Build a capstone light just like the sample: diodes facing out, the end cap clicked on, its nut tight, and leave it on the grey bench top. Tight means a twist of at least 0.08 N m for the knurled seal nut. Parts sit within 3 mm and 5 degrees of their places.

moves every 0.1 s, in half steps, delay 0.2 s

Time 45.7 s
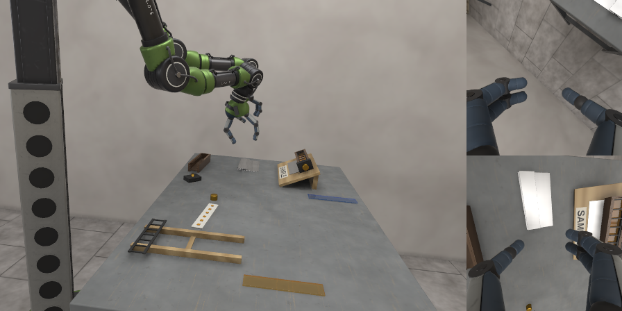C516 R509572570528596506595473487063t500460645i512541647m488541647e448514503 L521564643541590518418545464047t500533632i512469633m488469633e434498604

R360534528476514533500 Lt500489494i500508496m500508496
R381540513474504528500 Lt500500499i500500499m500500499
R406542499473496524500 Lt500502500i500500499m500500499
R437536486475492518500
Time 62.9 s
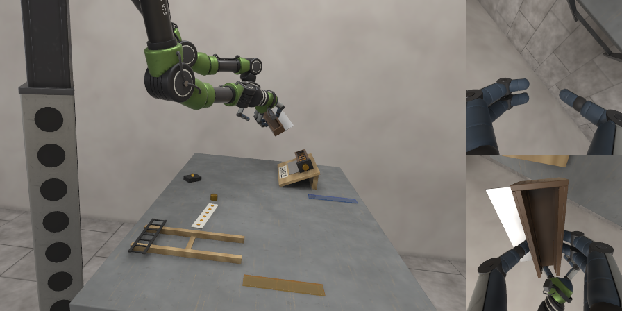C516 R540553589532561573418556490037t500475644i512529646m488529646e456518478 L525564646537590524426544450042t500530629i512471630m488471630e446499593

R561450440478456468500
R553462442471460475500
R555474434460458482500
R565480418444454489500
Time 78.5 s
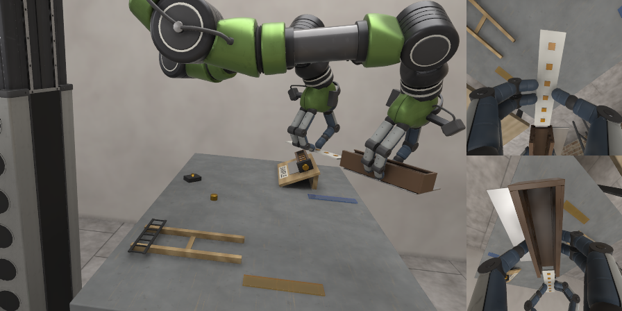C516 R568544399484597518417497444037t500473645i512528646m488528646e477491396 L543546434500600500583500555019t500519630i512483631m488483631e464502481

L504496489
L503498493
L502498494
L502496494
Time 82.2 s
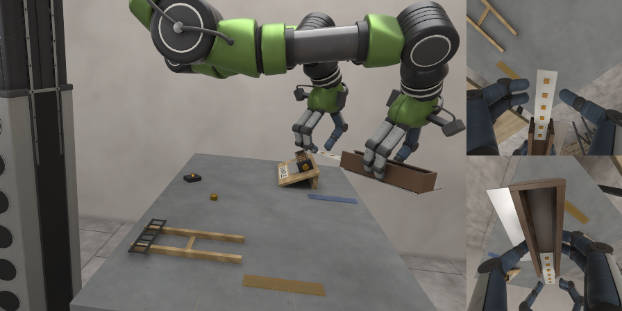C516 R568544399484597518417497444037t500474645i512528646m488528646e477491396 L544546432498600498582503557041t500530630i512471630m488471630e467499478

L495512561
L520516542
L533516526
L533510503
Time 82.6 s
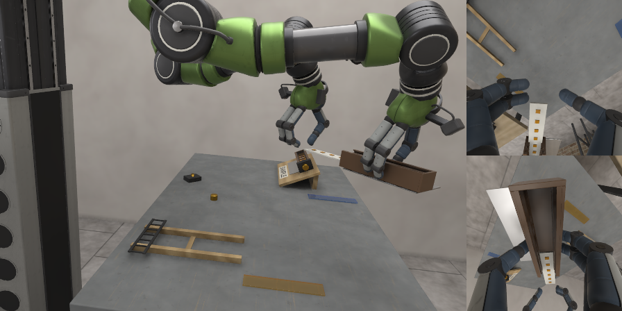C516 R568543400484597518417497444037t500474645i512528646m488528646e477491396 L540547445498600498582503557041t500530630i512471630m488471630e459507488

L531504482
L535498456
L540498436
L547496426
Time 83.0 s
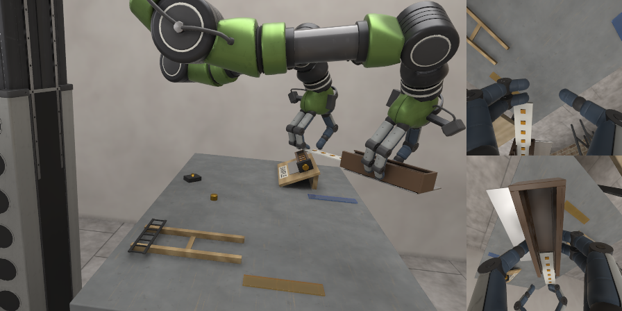C516 R568544399484597518417497444037t500474645i512528646m488528646e477491396 L546549444497600499582503557041t500530630i512471630m488471630e463506487

L549496425
L545496432
L538496442
L527496459
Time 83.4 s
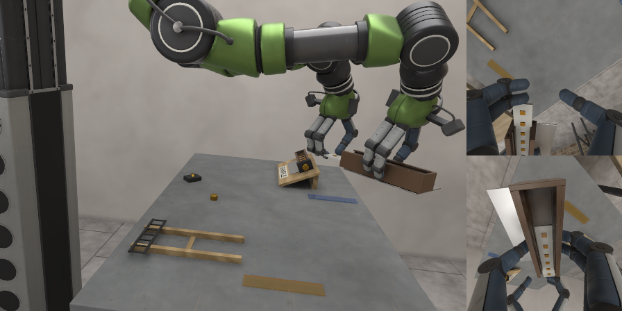C516 R568544399484597518417497444037t500474645i512528646m488528646e477491396 L554549432497600499582503557041t500530630i512471630m488471630e472495478

L517496473
L509496484
L504496491
hold
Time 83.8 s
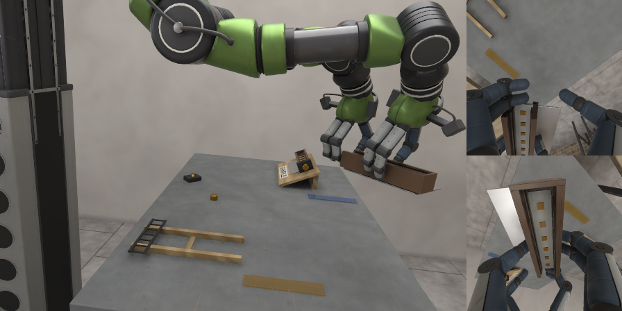C516 R568544399484597518417497444037t500474645i512528646m488528646e477492396 L560549424497600499582503557041t500530630i512471630m488471630e479484470

L497496501
L490496513
L482496523
L482498523
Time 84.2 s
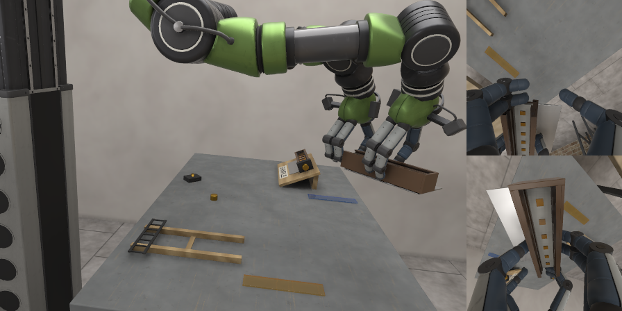C516 R568543399484597518417497444037t500474645i512528646m488528646e477491396 L560549423498600499582503557042t500530630i512471630m488471630e480481469

L487498516
L493498508500500500500
hold
L497498503
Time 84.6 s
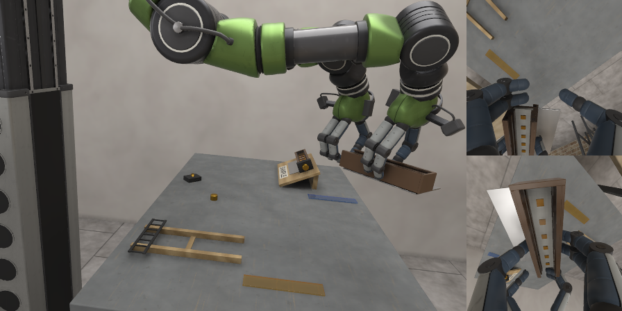C516 R568544400484597518417497444037t500474645i512528646m488528646e477492396 L558549426498600498582503557042t500530630i512471630m488471630e478486472

hold
R497500503e507500499 L497504503e505500498
R497512503e507510499 L496514505e505512498
R497528503e507526499 L496530505e505526498
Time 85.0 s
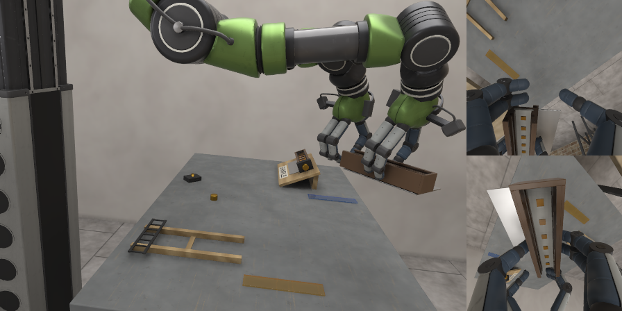C516 R568544399484597518417497444037t500474645i512528646m488528646e477491396 L558549426498600498582503557042t500530630i512471630m488471630e478487472

R497542503e507536499 L497544503e505536498
R497554501e507542499 L497558503e508540497
R497556501e507544499 L497560501e506542496
R497552501e507546499 L497556503e505544498
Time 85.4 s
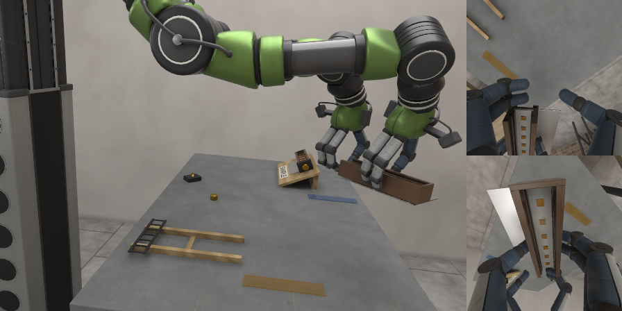C516 R568550399484597518417497444037t500474645i512528646m488528646e477496396 L558555426498600498582503557042t500530630i512471630m488471630e478491472

R497546503e507546499 L497550503e505546498
R497544503e506546500 L497548503e505546498
R497546503e507546499 L497548503e505546498
R497548503e507546499 L497550503e505546498
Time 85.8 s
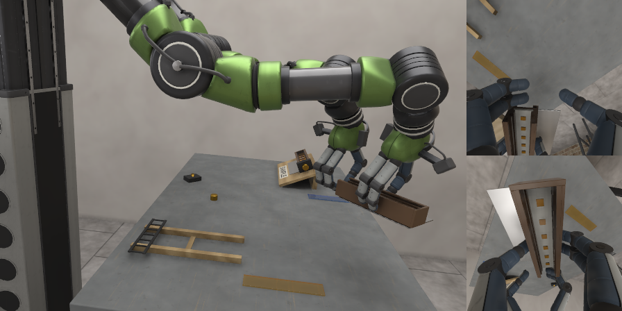C516 R568560399484597518417497444037t500474645i512528646m488528646e477505396 L558565426498600498582503557042t500530630i512471630m488471630e478500472

R499546504e507546499 L497550503e505546498
R499548502e507546499 L497552503e505546498
R497548501e507546499 L497550503e505548498
R497546501e505546498 L497550503e505548498
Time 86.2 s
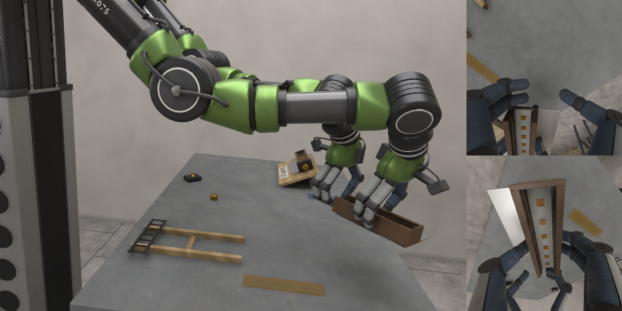C516 R568569399484597518417497444037t500474645i512528646m488528646e477514396 L558574426498600498582503557042t500530630i512471630m488471630e478509472

R497546503e504548500 L497548503e505546498
R497544503e504546500 L497548503e505546498
R497540503e504546500 L499542504e504546500
R497526501e507538499 L499530504e504542500
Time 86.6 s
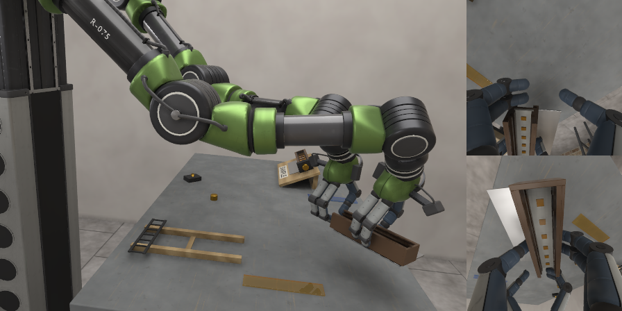C516 R568578399484597518417497444037t500474645i512528646m488528646e477523396 L558583426498600498582503557042t500530630i512471630m488471630e478518472

R497512501
hold
L497498503
hold
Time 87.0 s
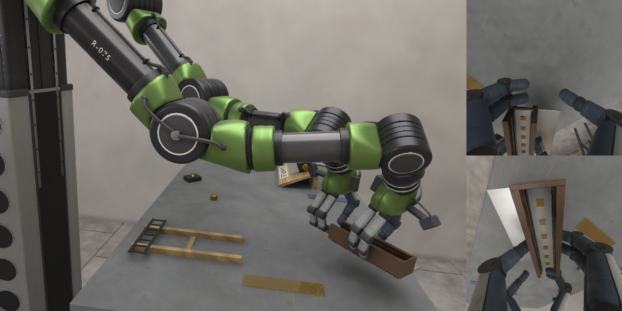C516 R568583399484597518417497444037t500474645i512528646m488528646e477531396 L558588426498600498582503557042t500530630i512471630m488471630e478526472

R497496503
hold
R499494504 Lt500502500i500498500m500498500
R497484501 L497498503
R496472499 Lt500502500
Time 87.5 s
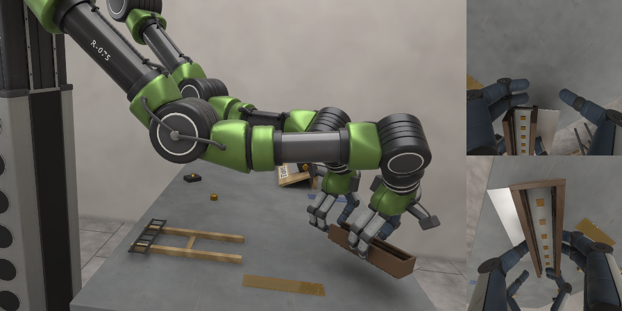C516 R568583399484597518417497444037t500474645i512528646m488528646e477531396 L558589426498600498582503557042t500530630i512471630m488471630e478526472

R495458491500504500500
R493450484500506500500
R490444466500510500500
R486446449500512500500 L497496501498500499500
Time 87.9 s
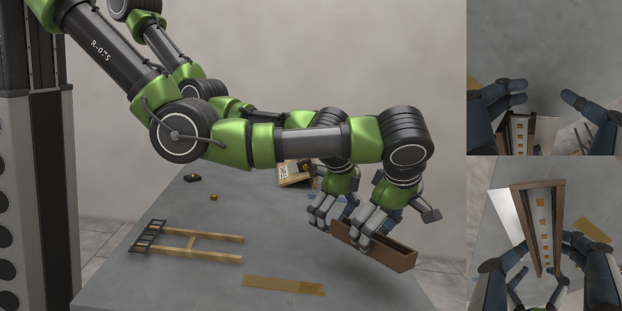C516 R568579398484597519417497445037t500474645i512528646m488528646e477531396 L558589426498600498582503557045t500532630i512470630m488469630e478526472

R480452427500516500500 L502488494491496494500
R476460415500518500500 L507478483483490489500
R473468405500520500500 L510468465467476485500
R473474401500522500500 L512462449452462481500
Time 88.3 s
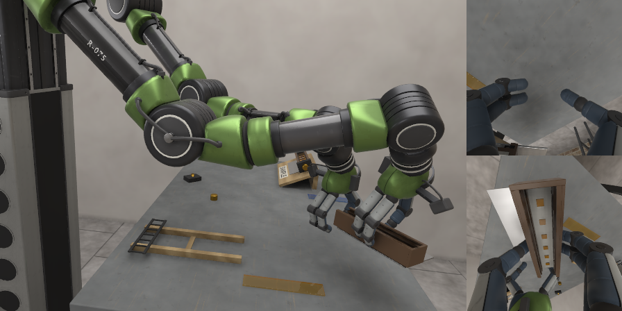C516 R566571389485597520413497451037t500474645i512529646m488528646e476531392 L559588425499600496581503558046t500532630i512469630m488469630e477527472

R474480399498522499500 L513460436436448481500
R474484399498522499500 L511458434428440482500
R476486404498520499500 L511454435422436484500
R476486409500518500500 L507454440420434490500
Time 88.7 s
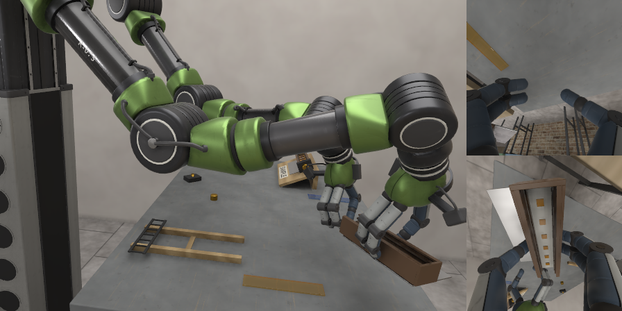C516 R561568371488597522407497463037t500474645i512529646m488528646e473532385 L561582415514594469567514573046t500532630i512469630m488469630e475531474

R479484418500514500500 L504456448422432497500
R481484428500512500500 L503458456422432501500
R483484441 L499460465424430506500
R485484451498504499500 L496464473424430513500
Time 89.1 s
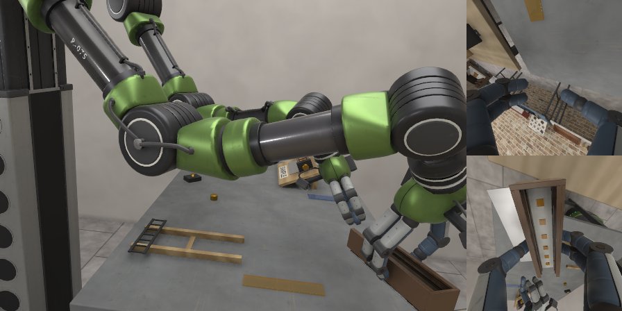C516 R558566356490597523404497473037t500474645i512529646m488528646e471531378 L563574404537571440537548580046t500532630i512469630m488469630e470536478

R488484465 L494468478425428520500
R491484473 L491476484428428525500
R493488486 L487482488431428528500
R496492494 L484488491433428533500
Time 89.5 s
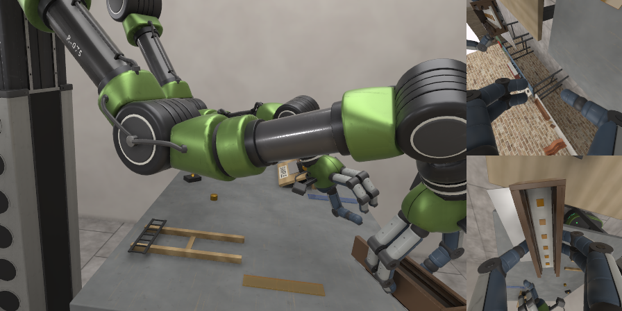C516 R556564347491597523403497475037t500474645i512529646m488528646e470529373 L564567398560546435501581559046t500532630i512469630m488469630e465541480

L481492493436428537500
L478500496438428542500
L475504497441428545500
L471510497443428551500
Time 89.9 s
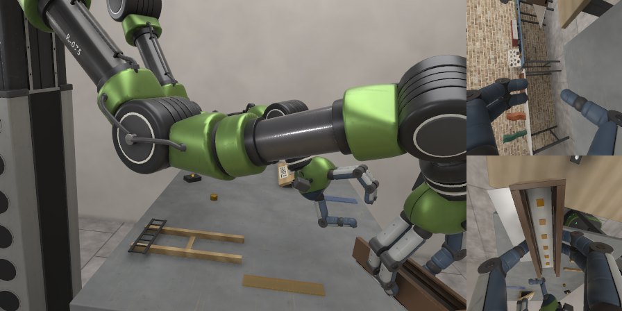C516 R555564346491597523403497475037t500474645i512529646m488528646e471528372 L562565396578537449466593516046t500532630i512469630m488469630e462543481

L467514496446430554500
L465518497449430557500
L461522495454430561500
L457524496457430565500
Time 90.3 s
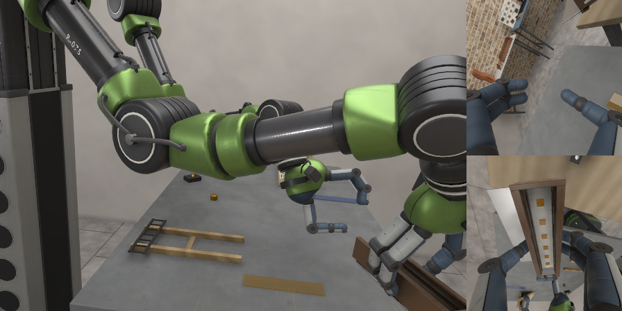C516 R555564346491597523403497475037t500474645i512529646m488528646e471528372 L557568396582548470444576467046t500532630i512469630m488469630e461543479

L451526493460432568500
L445530493464432569500
L440532493468432574500
L436534492474434576500
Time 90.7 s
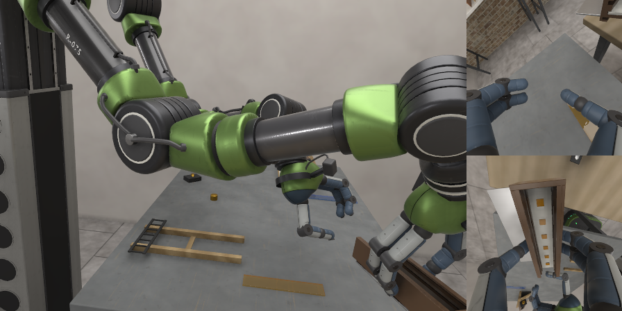C516 R555564346491597523403497475037t500474645i512529646m488528646e471528372 L550573395568572487444540427046t500532630i512469630m488469630e462541477

L435532491480436576500
L432534492485440576500
L435534496490448567500
L442536499497460557500
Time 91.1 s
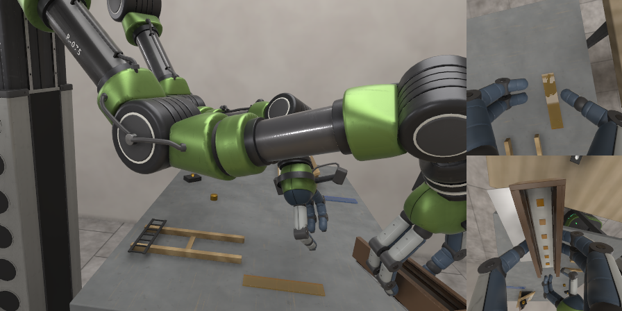C516 R555564346491597523403497475037t500474645i512529646m488528646e471528372 L538580393533594495467507406046t500532630i512469630m488469630e465538474

L456538502503476540500
L470536505506490524500
L483526506506498511500
L489512506503500503500
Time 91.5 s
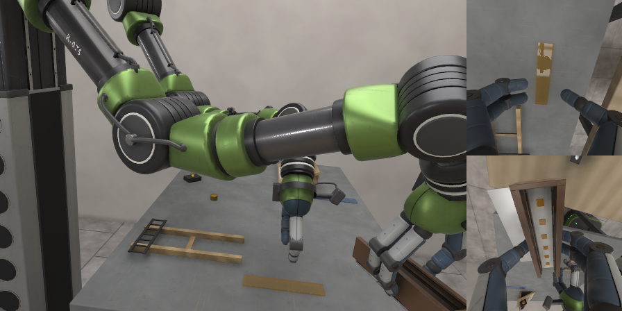C516 R555564346491597523403497475037t500474645i512529646m488528646e471528372 L529587392503600498489498401046t500532630i512469630m488469630e467535473

hold
hold
hold
hold
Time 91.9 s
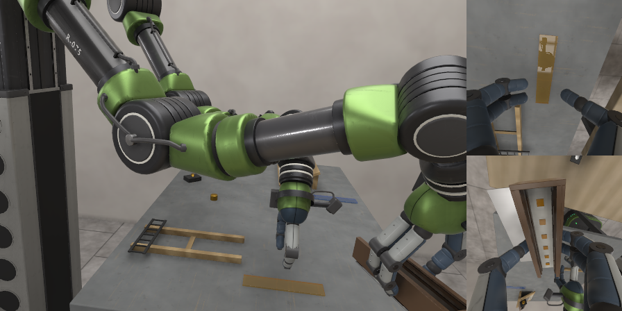C516 R555564346491597523403497475037t500474645i512529646m488528646e471528372 L527589393500600500489500401046t500532630i512469630m488469630e468534472

L499498502
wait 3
L497512503
L496530505
L496548505
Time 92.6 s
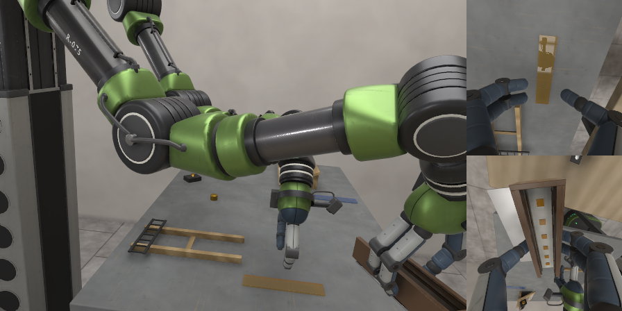C516 R555564346491597523403497475037t500474645i512529646m488528646e471528372 L527589393500600500489500401046t500532630i512469630m488469630e468534472

R499494504 L498556506
L499556504
L499550504
L497538503
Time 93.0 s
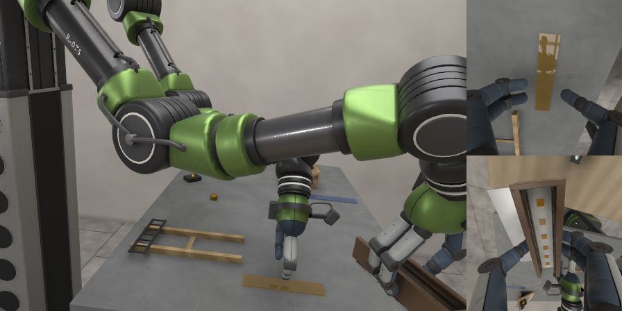C516 R555564346491597523403497475037t500474645i512529646m488528646e471528372 L527596393500600500489500401046t500532630i512469630m488469630e468534472

L497526503
L497512503
hold
hold
